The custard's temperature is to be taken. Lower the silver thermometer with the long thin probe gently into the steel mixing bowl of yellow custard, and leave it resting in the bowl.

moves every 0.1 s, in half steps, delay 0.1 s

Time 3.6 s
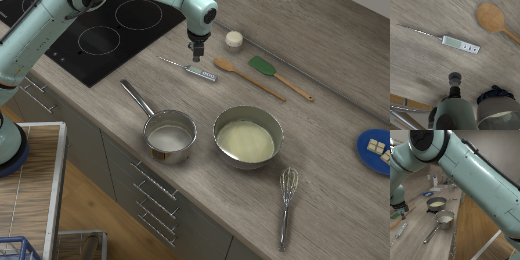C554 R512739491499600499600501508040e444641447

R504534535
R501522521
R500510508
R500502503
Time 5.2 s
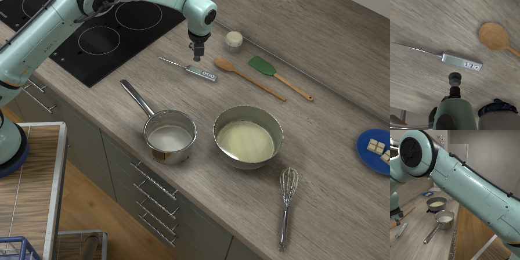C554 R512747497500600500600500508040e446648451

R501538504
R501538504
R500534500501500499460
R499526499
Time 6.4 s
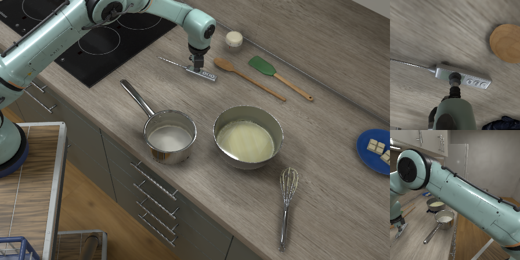C554 R513760498500600500600500508000e449656454

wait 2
R499490499
R499480499
R500466497
R501452496
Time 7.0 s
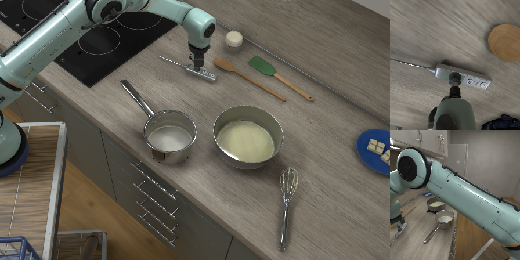C554 R513758498500600500600500508000e448654454

R503442492
R503442489
R502454487
R503470489
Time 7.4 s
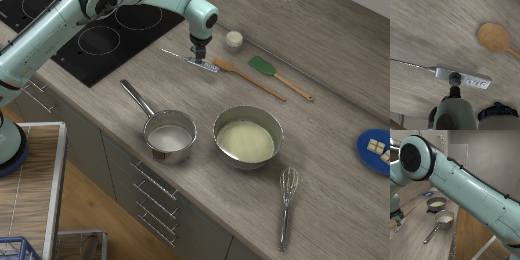C554 R514746496500600500600500508000e446647451

R502486493
R500494497
hold
hold
R500486494
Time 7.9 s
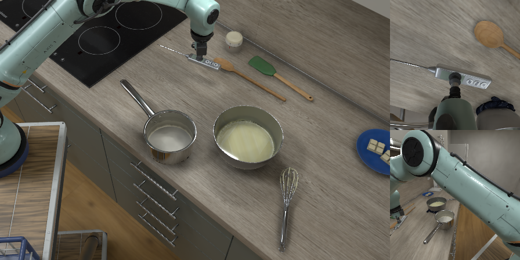C554 R514743495500600500600500508000e446647450

R502470493
R507448485
R513430473
R522420459
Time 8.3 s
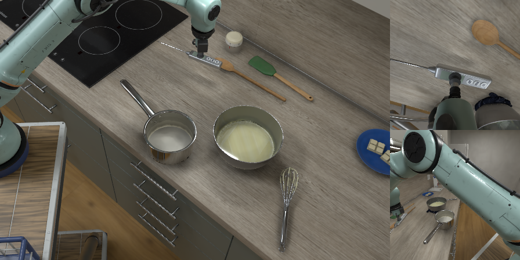C554 R516735493500600500600500508000e445642446

R531420445499500499500
R538428433497500497500
R542438426496500493500
R546446419495500489500
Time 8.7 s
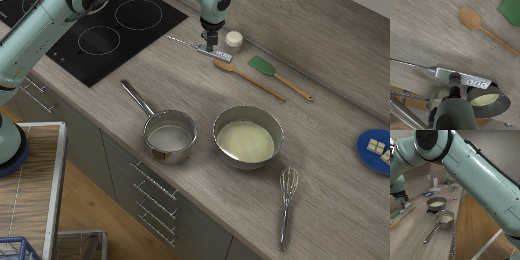C554 R523719480502600499600498508000e444636438

R548456414493500487500e501482460
R549464413493500484500
R552472410492500483500
R551478409490500481500
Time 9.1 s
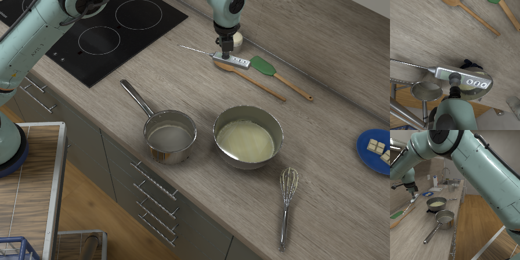C554 R534710461513599494599488509000e444633431

R552484407490500481500
R552490407490500481500
R554496406492500483500
R554502409493500484500
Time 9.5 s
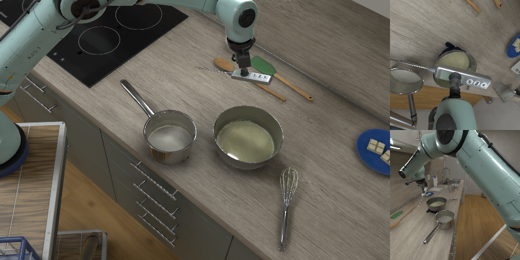C554 R546708441526596487596475510000e446632425

R554508409493500484500
R549514413495500486500
R546518419496500490500
R539522431496500493500
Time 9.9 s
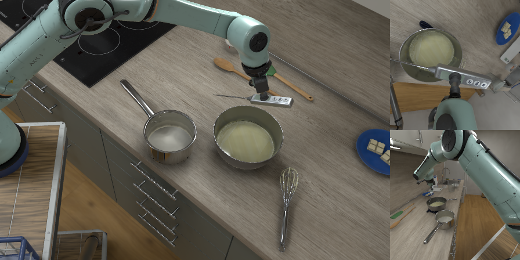C554 R558710421536592483593466511000e452637419

R529522447
R519518465500500497500
R510512479
R504506490
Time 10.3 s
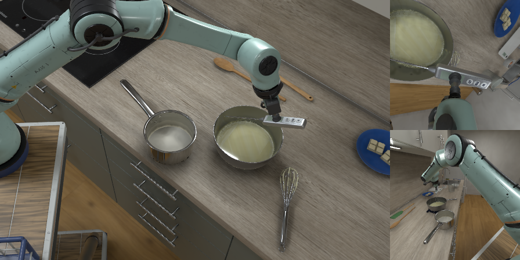C554 R564715411538591482592463512000e456641416

hold
hold
R499496499
R499498499
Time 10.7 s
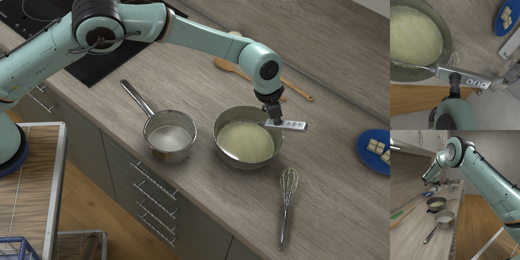C554 R565716410538590481592463512000e456641416

R499510499
R500522500
R500538500
R500552500
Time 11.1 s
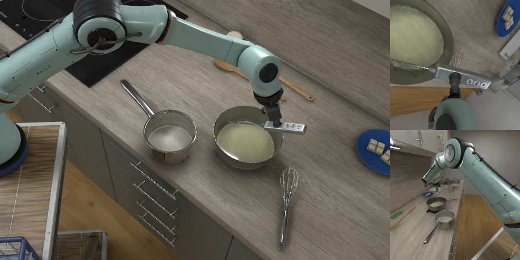C554 R565721411538591482592463512000e457643417

R500552500499500499500
R500546500
R499542499
R499536499
